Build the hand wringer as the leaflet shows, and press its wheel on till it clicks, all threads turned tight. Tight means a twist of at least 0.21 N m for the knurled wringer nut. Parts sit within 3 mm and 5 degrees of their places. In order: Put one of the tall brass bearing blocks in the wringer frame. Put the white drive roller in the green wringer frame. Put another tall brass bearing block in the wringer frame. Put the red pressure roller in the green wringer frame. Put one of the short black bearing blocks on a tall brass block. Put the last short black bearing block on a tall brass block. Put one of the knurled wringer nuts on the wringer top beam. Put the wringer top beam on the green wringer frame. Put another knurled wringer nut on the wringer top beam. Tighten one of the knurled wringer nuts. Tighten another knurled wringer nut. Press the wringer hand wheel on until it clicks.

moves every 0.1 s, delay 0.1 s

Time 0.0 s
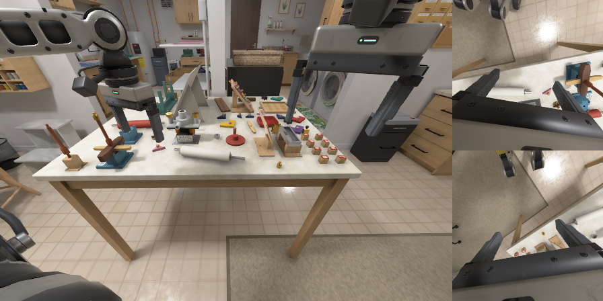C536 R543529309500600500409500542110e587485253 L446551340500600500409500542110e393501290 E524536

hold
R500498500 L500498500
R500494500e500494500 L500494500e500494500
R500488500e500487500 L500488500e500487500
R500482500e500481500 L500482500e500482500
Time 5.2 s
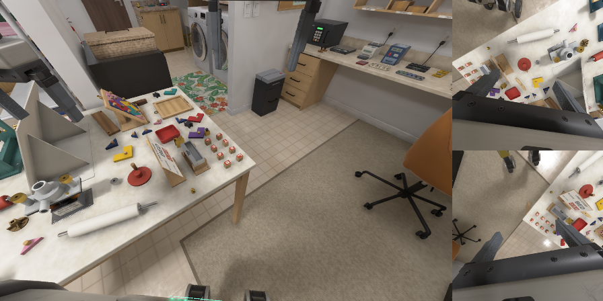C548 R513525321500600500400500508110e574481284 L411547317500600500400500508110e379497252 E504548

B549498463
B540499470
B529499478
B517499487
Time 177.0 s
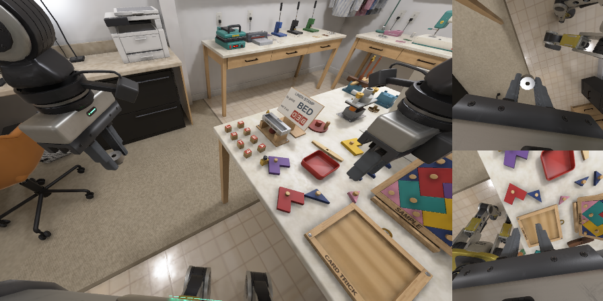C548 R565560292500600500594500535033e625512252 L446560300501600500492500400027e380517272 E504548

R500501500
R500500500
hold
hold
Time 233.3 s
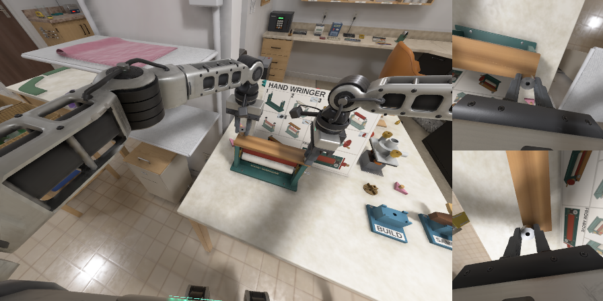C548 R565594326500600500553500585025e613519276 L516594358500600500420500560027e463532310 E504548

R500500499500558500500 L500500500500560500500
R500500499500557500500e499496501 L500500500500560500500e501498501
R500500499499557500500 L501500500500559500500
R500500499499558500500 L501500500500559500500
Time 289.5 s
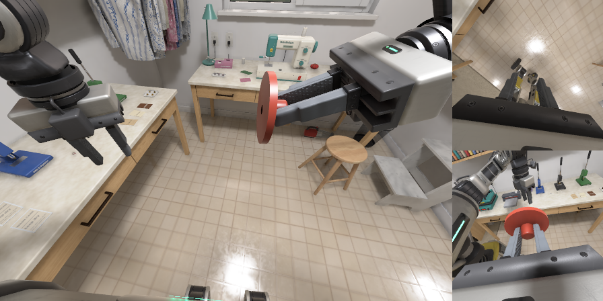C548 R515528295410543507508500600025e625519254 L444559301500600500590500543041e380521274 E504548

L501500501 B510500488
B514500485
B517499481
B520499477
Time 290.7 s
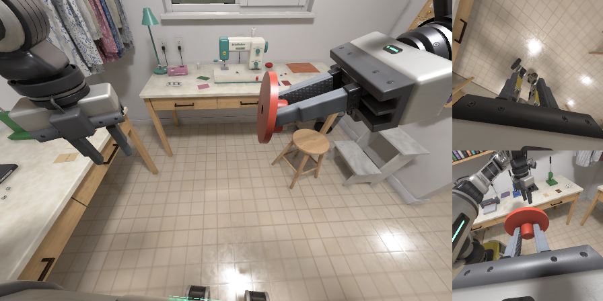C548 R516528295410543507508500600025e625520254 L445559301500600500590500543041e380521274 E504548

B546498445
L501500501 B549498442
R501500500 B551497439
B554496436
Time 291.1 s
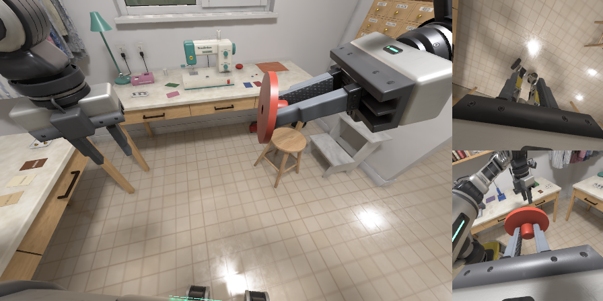C548 R516528295410543507508500600025e626520254 L445559302500600500590500543041e380521274 E504548

L501500500 B556496433
B558497430
B560496428
B562496426
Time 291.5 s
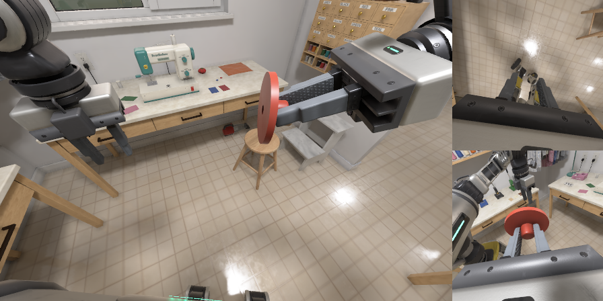C548 R516528295410543507508500600025e626520254 L445559302500600500590500543041e380521274 E504548

B563495424
B565495422
B567495420
B568495419
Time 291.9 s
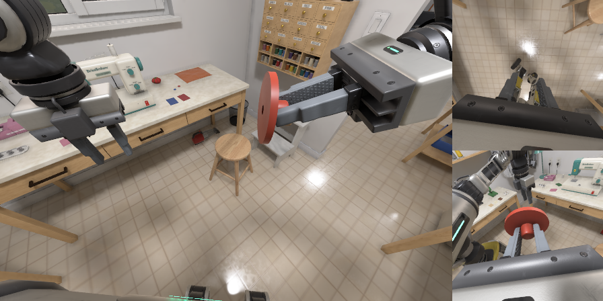C548 R516528295410543507508500600025e626520254 L445559301500600500590500543041e380521274 E504548

B569495417
B570495416
L501500500 B571495415
B571494414
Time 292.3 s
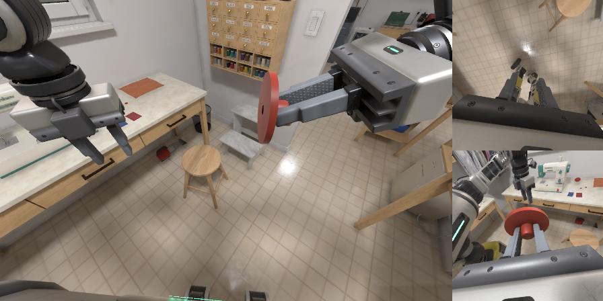C548 R516528295410543507508500600025e626520254 L445559302500600500590500543041e380521274 E504548

B572494413
B573494413
B573494413
B573494412
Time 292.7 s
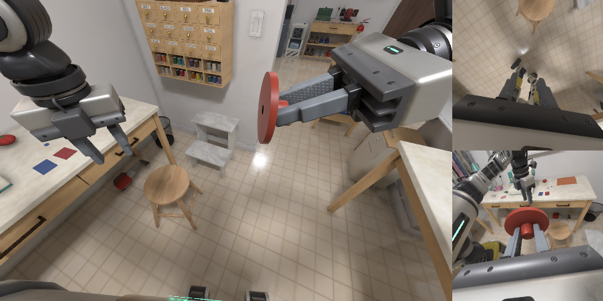C548 R516528295410543507508500600025e626520254 L445559302500600500590500543041e380521274 E504548

B573494412
B573494412
B573494413
B572494413
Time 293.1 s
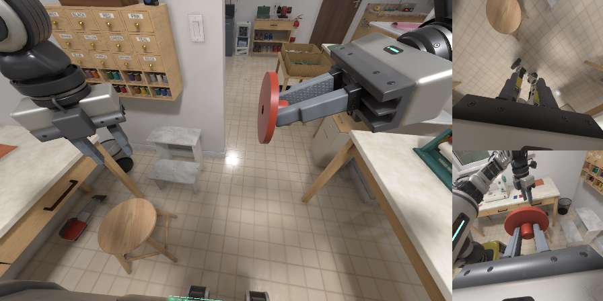C548 R516528295410543507508500600025e626520254 L445559302500600500590500543041e380521274 E504548

B572495414
B571495415
B570495416
B569494418
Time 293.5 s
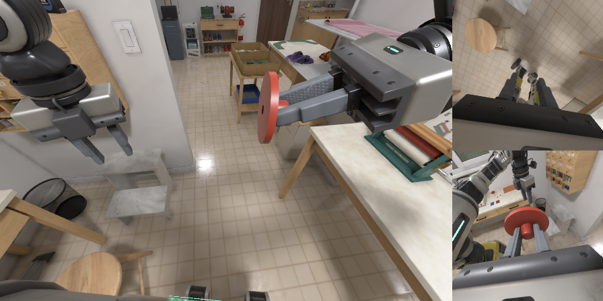C548 R516528295410543507508500600025e626520253 L445559302500600500590500543041e380521274 E504548

B568495419
B566495420
B565495422
B563496424
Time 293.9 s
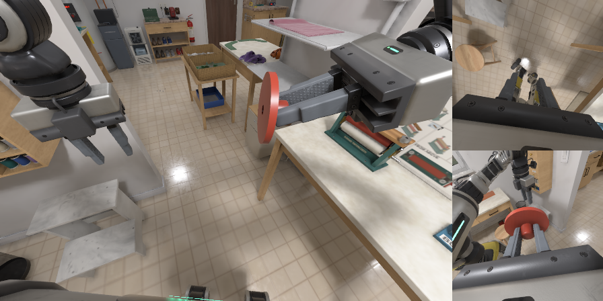C548 R516528295410543507508500600025e626520254 L445559302500600500590500543041e380521274 E504548

B561496427
B559496429
B558496431
B556497433
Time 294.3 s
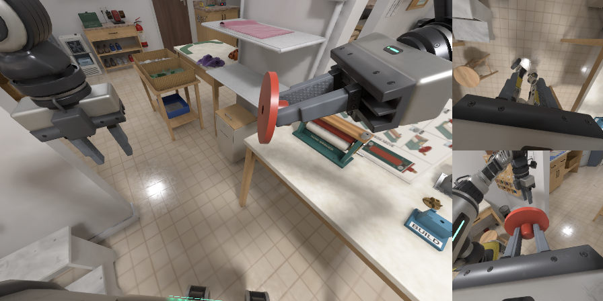C548 R516528295410543507508500600025e626520254 L445559302500600500590500543041e380521274 E504548

B553497436
B551497439
B549497442
B546498445
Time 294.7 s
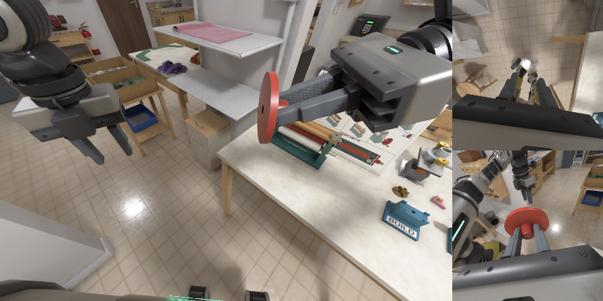C548 R516528295410543507508500600025e625520254 L445559302500600500590500543041e380521274 E504548

B543498448
B540498452
L500500499 B538499455
B535499458
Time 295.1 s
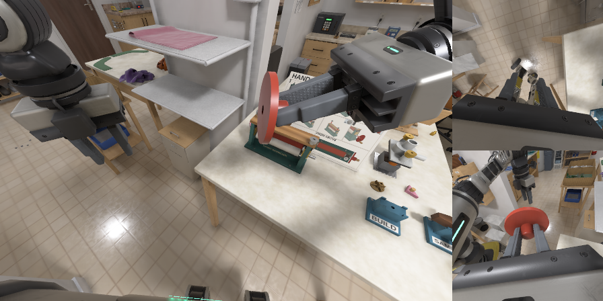C548 R516528295410543507508500600025e625520254 L445559301500600500590500543041e380521274 E504548

L499500499 B532499462
B528499466
B525499469
B523499473
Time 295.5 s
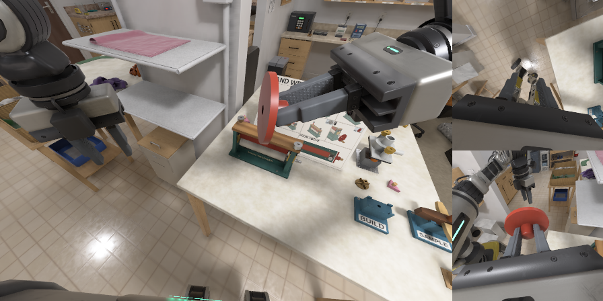C548 R516528295410543507508500600025e625520254 L445559301500600500590500543041e380521274 E504548

B520500477
B516500481
R499499499 B512500485
R499499499 B509500489
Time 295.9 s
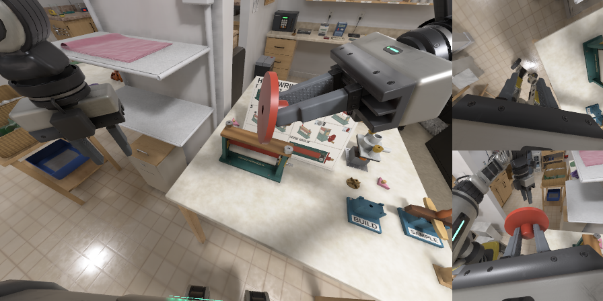C548 R516528295410543507508500600025e625520254 L445559301500600500590500543041e380521274 E504548

B506500493
L499500500 B503500497
hold
hold
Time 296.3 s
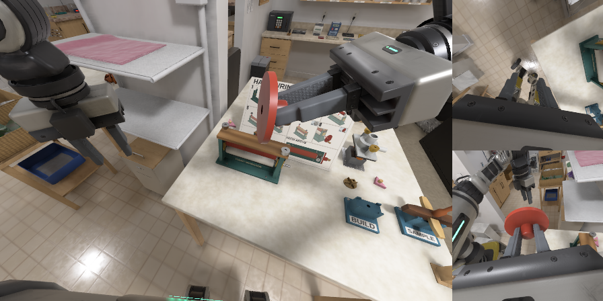C548 R515528295410543507508500600025e625520254 L445559301500600500590500543041e380521274 E504548

hold
hold
R506508503500501500500
R512518506500502500500
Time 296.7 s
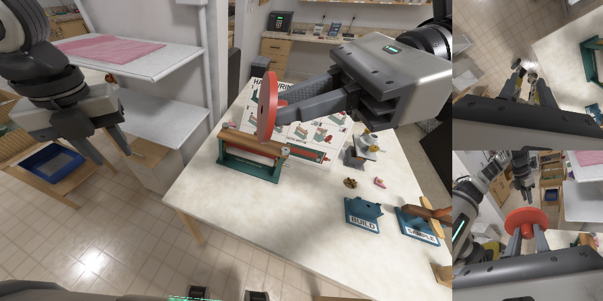C548 R516529295410543508508500600025e626520253 L445559301500600500590500543041e380521274 E504548

R521531511500504500500
R528541515500505500500
R531546517500506500500
R531547517500506500500
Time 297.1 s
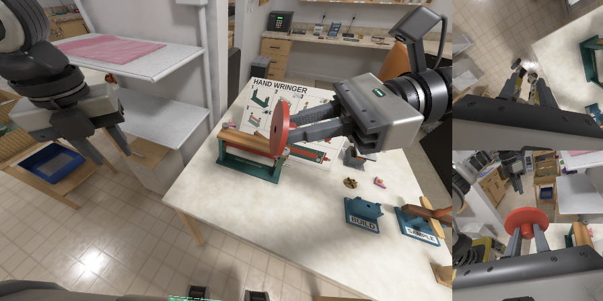C548 R527546301411542514515500599025e629527244 L445559301500600500590500543041e380521274 E504548

R531547517500506500500
R531547517500506500500
R532546517500506500500
R532546517500506500500
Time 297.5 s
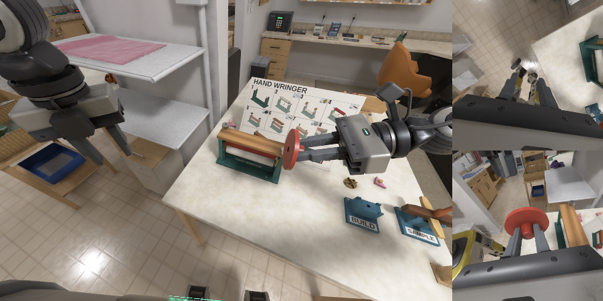C548 R541566308412542522524500597025e630531238 L445559301500600500590500543041e380521274 E504548

R531547517500506500500
R531547517500506499500
R531546517500506499500
R531545516500506500500e498507511
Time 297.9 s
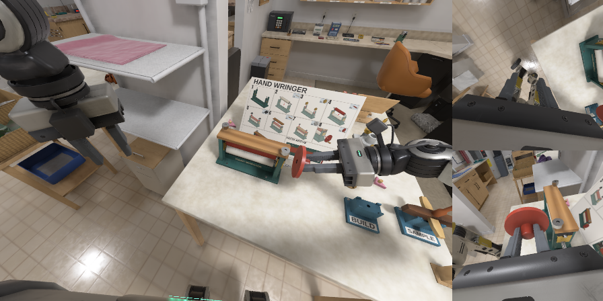C548 R555587316414542530533500594025e629535239 L445559301500600500590500543041e380521274 E504548

R528542515501506500500e497509512
R524535514501505500500
R517526508500503500500
R510515505
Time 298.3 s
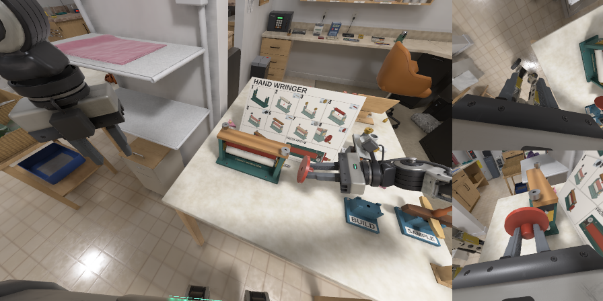C548 R565602321416542536539500592025e628539244 L445559301500600500590500543041e380521274 E504548

R504506503500501499500
R501501501
hold
hold
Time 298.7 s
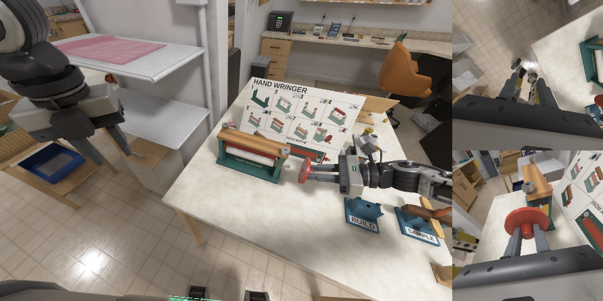C548 R566604322417543536540500592025e628540244 L445559301500600500590500543041e380521274 E504548

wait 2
R501506506
R502515514
R502526523
R501532528
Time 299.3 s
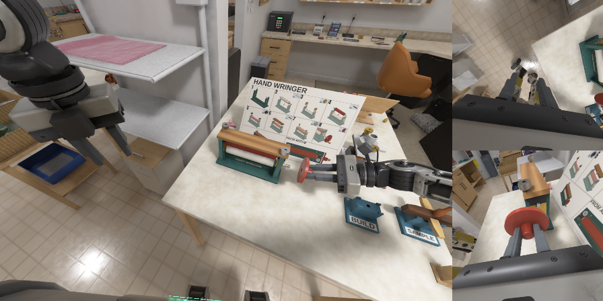C548 R567609326417542536540500592025e625545250 L445559301500600500590500543041e380521274 E504548

R494522523
R487509514
R487501507
R490499504
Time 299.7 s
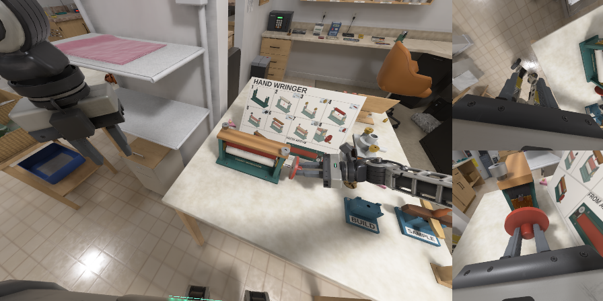C548 R564617334417543536540500592025e621550258 L445559301500600500590500543041e380521274 E504548

R493499503
R494500502
R496500501
hold
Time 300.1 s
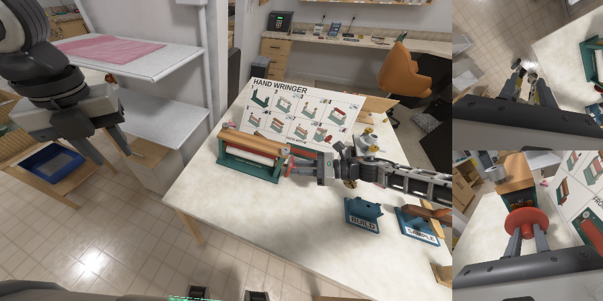C548 R561617335417543536540500592025e620551259 L445559301500600500590500543041e380521274 E504548

hold
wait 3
R501499499
hold
hold
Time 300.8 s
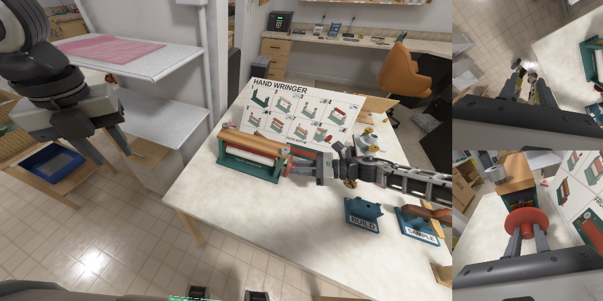C548 R561616335417543536540500592025e620550259 L445559301500600500590500543041e380521274 E504548

R500500500
hold
hold
R498500501
R495500502
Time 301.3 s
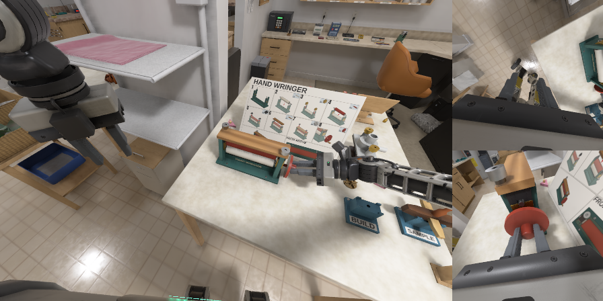C548 R560617335417543536540500592025e620551259 L445559301500600500590500543041e380521274 E504548

R494499502
R495499502
R494499502
R491499503
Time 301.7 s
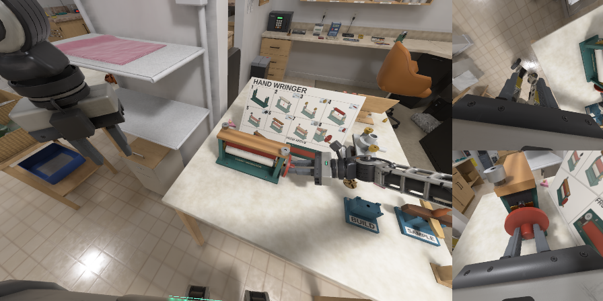C548 R559617336417543536540500592025e620551260 L444559301500600500590500543041e380521274 E504548

R489499504
R487499505
R485499506
R482499507501499502500 L498501501
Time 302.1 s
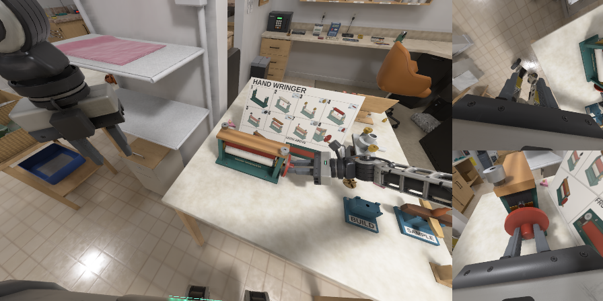C548 R559617337418544537541500591025e619551260 L444559301500600500590500543041e379521274 E504548

R480499507501499502500e494503511
R477499508
R475499509
R498500500500499501500
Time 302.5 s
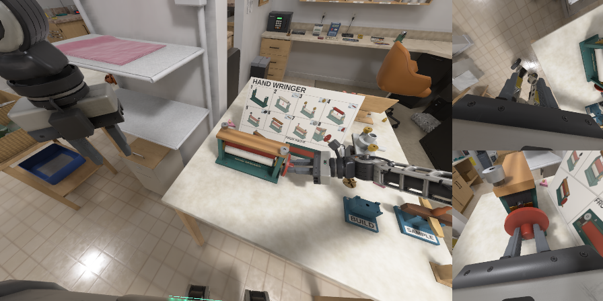C548 R558616337418544537541500591025e619550261 L444559301500600500590500543041e379521274 E504548

R499500500
hold
R498500501 L502500500
R498500501
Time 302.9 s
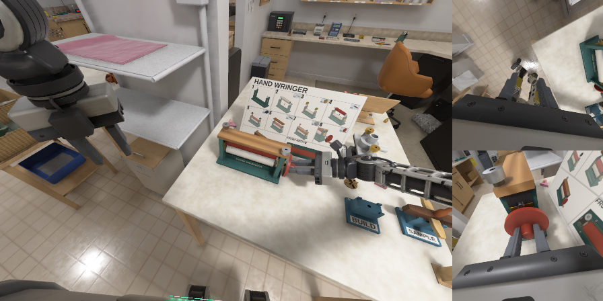C548 R559616336417543536540500591025e620550260 L445559301500600500590500543041e380521274 E504548

R499500500501500500500
R500499499501500501500 L500500500
R501499498
R503499498
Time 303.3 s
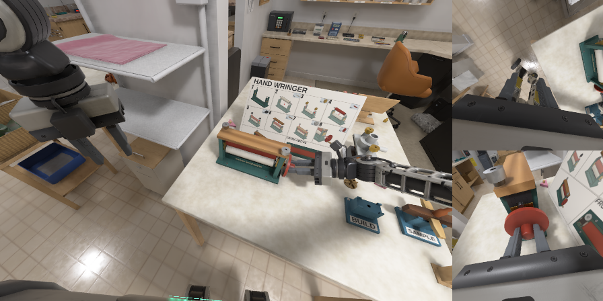C548 R559616336417543537541500591025e620550259 L445559301500600500590500543041e380521274 E504548

R505499498
R505499498
R500500500
hold
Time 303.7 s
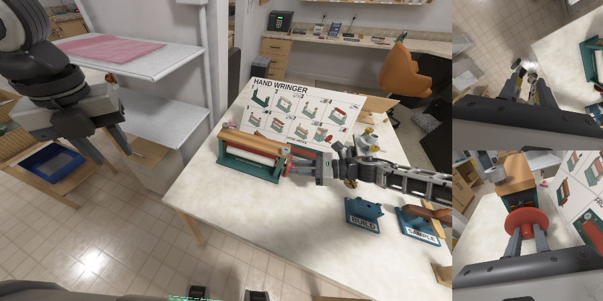C548 R560616336417542537541500591025e620550259 L445559301500600500590500543041e380521274 E504548

hold
hold
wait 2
R500500499500499500514
hold
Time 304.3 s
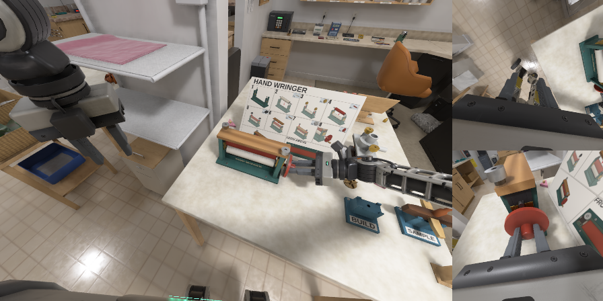C548 R560616336417542537540500591030e620550259 L445559301500600500590500543041e380521274 E504548

hold
hold
R501499500
R507498498
R515496494
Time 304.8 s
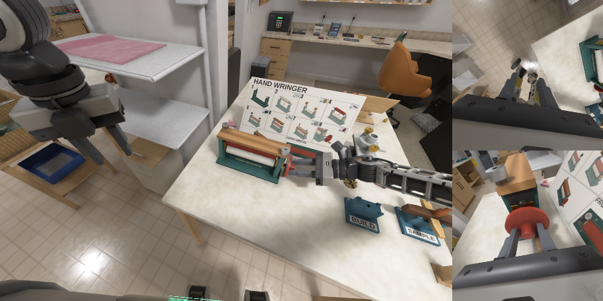C548 R560616335417542536540500592039e621550259 L445559301500600500590500543041e380521274 E504548

R525494489
R531491484501499500500
R526485480503492495500
R515479477506484490500
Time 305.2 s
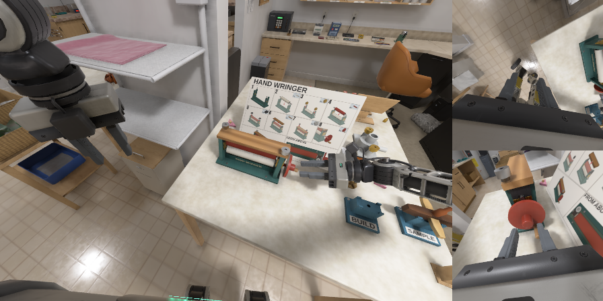C548 R571613330417543535538498592039e625545252 L445559301500600500590500543041e380521274 E504548

R503473476509478485500
R495470475510473482500
R492469475511471481500
R492470475512471481500
